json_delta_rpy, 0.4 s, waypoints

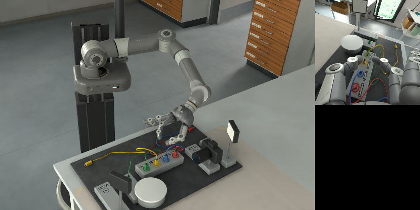R 563 256 178, 44 -73 -52, -81 -57 12, 26, tips 0 -26 176, 30 118 163, 0 24 178, -30 124 157. Base. Camera 1839 -154 1285, -79 23 -57, 25 97 4

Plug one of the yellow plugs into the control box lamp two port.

{"arm": {"position": {"x": 3.8, "y": -6.9, "z": -15.7}, "grip": 0.08, "thumb": {"thumb_x": 0.0, "thumb_y": 4.0, "thumb_z": -1.0}, "index": {"index_x": 0.0, "index_y": 4.9, "index_z": -4.5}, "middle": {"middle_x": 0.0, "middle_y": -7.0, "middle_z": -2.5}, "ring": {"ring_x": 0.0, "ring_y": -1.9, "ring_z": 1.4}}}
